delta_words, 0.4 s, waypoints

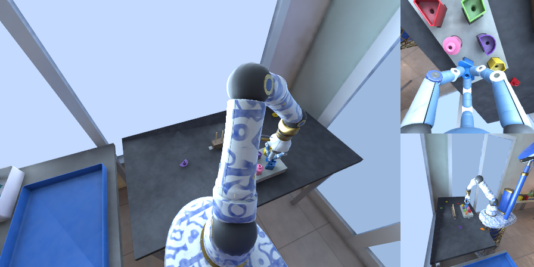R 331 663 436, -1 100 0, 62 1 79, 11, tips 0 -14 146, 12 6 145, -12 7 145. Base. Camera 802, 0 75 66, 100 0 0

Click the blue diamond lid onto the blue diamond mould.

R right 23 down 17 tipaway 0 close 11t500511494i487492492m513491492 B500500500
